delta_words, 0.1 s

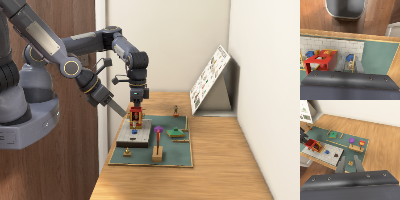R -90 385 1302, 66 71 26, 36 0 -93, 26. L -44 495 1604, 0 100 0, 6 0 100, 25. Base. Camera 550, 0 26 97, 100 -1 0

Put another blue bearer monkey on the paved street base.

L down 2 close 3 B500500500
